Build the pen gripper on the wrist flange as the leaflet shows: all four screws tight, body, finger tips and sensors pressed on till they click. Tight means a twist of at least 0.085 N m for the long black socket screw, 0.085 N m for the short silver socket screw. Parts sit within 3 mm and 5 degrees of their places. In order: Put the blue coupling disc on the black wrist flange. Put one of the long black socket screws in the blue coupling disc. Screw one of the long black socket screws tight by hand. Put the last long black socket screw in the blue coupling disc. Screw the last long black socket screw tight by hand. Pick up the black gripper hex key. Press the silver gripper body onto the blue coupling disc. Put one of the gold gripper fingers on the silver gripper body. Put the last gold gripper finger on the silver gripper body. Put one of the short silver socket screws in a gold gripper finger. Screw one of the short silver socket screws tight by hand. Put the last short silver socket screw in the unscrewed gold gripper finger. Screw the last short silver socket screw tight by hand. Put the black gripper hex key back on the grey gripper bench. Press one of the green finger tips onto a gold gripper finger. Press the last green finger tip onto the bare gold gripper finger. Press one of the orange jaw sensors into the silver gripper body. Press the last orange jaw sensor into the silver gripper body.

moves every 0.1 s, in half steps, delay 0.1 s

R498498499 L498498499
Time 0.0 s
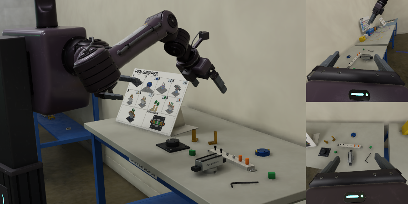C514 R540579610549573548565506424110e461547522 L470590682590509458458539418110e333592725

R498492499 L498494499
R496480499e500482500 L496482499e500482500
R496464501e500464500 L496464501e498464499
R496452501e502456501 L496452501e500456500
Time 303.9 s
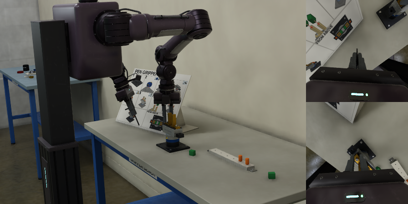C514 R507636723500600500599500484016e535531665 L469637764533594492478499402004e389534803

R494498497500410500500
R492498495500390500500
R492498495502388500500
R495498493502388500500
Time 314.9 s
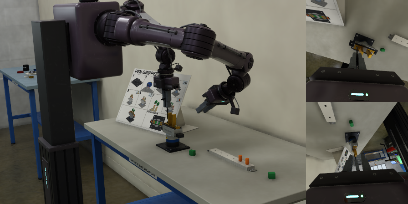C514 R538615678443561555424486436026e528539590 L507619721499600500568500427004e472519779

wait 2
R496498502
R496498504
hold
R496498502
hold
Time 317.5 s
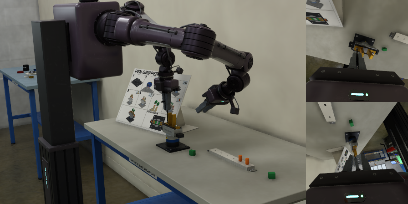C514 R537614678443561555424486436026e528539590 L506622722500600500562500422004e472520779

L498504502500518500500
L498502502500518500500
L498502502500518500500
L498504502500518498500
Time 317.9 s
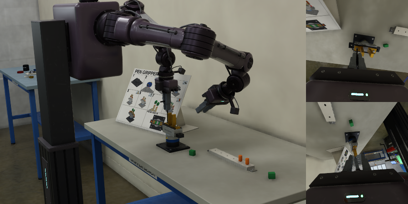C514 R537615678443561555424486436026e528539590 L506622722499600500551500414004e473520778

L498504502500518498500
L498502502500518500500
L498500502502518500500
L498502502502516498500
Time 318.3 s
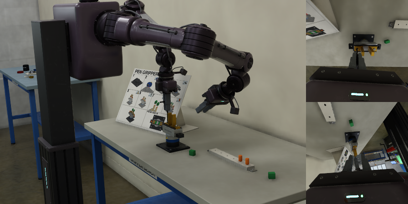C514 R537615679443561555424486436026e528539590 L506623722499600500539500408004e473519778

L498502502500516498500
L498502502500518500500
L498504502500518500500
L498504502500518498500
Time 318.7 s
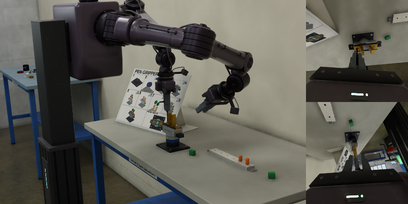C514 R537614678443561555424486436026e528539590 L506623722499600500526500404004e473518777

L498504502500518498500
L498504502500516500500
L498504502500510500500
hold
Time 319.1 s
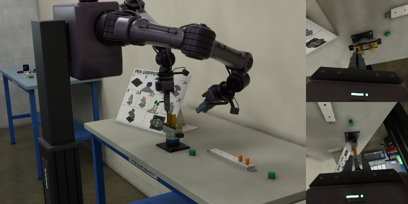C514 R537615678443561555424486436026e528539590 L506623722499600501515501401005e473517777

hold
hold
L496502502498506500500
L496502502498510500500
L496504502500510500500
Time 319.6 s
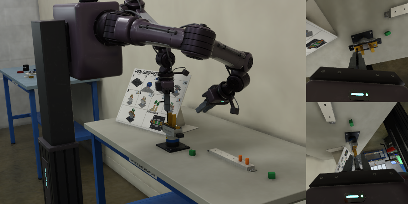C514 R537615678443561555424486436026e528539590 L506623722500600500513500401005e473517777

L496504502500510498500
L496504502500512498500
L498502502500510500500
hold
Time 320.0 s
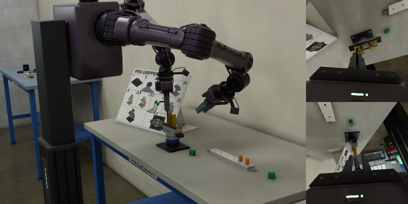C514 R537614678443561555424486436026e528539590 L506623722500600501506501400005e473517777

hold
L496502500498506500500
L496502500498510500500
L498502500500510500500
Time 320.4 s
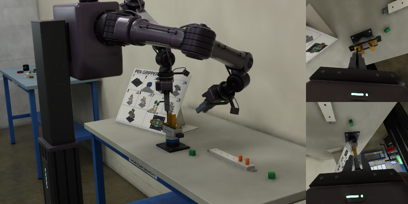C514 R537615678443561555424486436026e528539590 L506623722500600501503501400005e473516777

L498502500500510500500
hold
L496502500498502498500
L496502500498492498500
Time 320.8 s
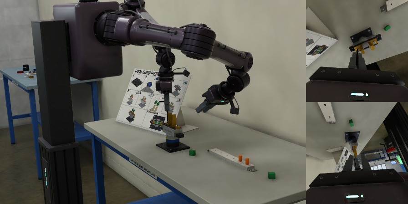C514 R537615678443561555424486436026e528539590 L506623722499600501498501400005e474516776

L498500500498484500500
L498498500498480500500
L498496500500480500500
L496490500500488500500
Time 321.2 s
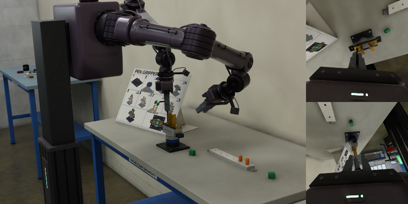C514 R537615679443561555424486436026e528539590 L506623722500600500508500400005e473517777

L496482502
L496462502
L496444500502498500500
L499440494500494500500
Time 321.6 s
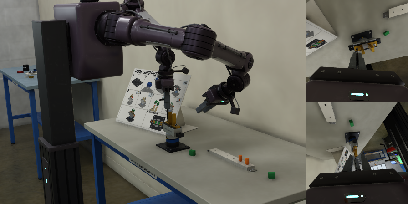C514 R538615679443561555424486436026e528539590 L507619722500600500514500401004e472515778

L503444488500490500500
L513456475500486500500
L520472460500484500500e522488466
L521488450500482500500e531498455
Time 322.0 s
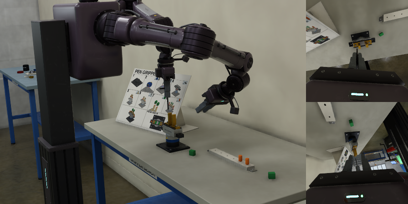C514 R537614679443561555424486436026e528539590 L508607719500600500521500402004e472510777

L521502448500482500500e533510453
L517522455498484498500
L513538467498486498500
L506546484498490500500
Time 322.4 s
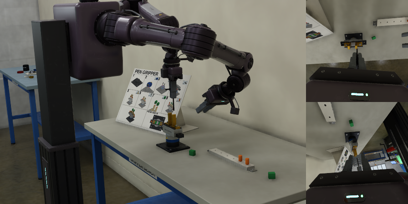C514 R538615678443561555424486436026e528539590 L513608708500600500533500406004e478511768

L500546496500494500500
L498536500500498498500
L498524502
L496512502
